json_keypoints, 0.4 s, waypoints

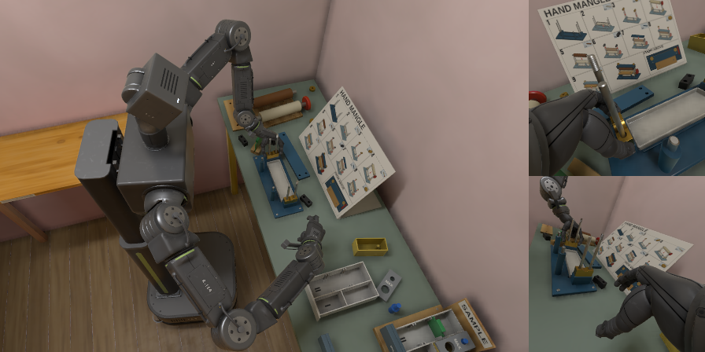R 483 -119 948, -10 42 -90, 56 77 30, 67, tips 13 0 105, 20 79 106, 5 79 106, -8 34 55, -18 33 50. L 410 244 910, 9 -43 -90, -98 -21 0, 51, tips 13 -7 104, 20 -71 105, 4 -70 105, -9 -36 47, -18 -35 43. Base. Camera 260 -611 2050, 8 55 -83, 100 -9 3
{"right": {"points": [494.7, -169.5, 1056.8, 458.4, -153.0, 935.7, 506.8, -85.9, 961.2], "thumb": [13.0, -0.3, 104.9], "index": [19.8, 78.9, 105.7], "middle": [5.4, 79.0, 105.6], "ring": [-8.0, 34.0, 55.1], "little": [-18.1, 33.1, 49.7]}, "left": {"points": [398.8, 295.6, 1018.0, 375.2, 236.7, 910.2, 444.4, 251.8, 910.1], "thumb": [13.2, -7.2, 104.5], "index": [20.2, -70.9, 105.5], "middle": [3.9, -70.4, 105.0], "ring": [-8.8, -36.0, 46.9], "little": [-18.4, -34.9, 42.5]}, "base": [0.0, 0.0, 0.000]}

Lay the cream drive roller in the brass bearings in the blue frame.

{"right": {"points": [494.7, -169.1, 1056.7, 458.4, -152.9, 935.4, 507.0, -85.4, 961.1], "index": [19.8, 79.1, 105.7], "middle": [5.4, 79.1, 105.6], "ring": [-8.0, 34.0, 55.0], "little": [-17.9, 33.2, 49.5]}, "left": {"points": [398.8, 296.2, 1017.6, 367.2, 235.5, 909.8, 452.3, 254.1, 909.6], "thumb": [13.1, 1.2, 104.5], "index": [20.2, -78.9, 105.4], "middle": [4.9, -78.4, 105.0], "ring": [-7.7, -32.5, 52.3], "little": [-17.5, -32.9, 48.7]}, "base": [0.1, 0.0, 0.000]}
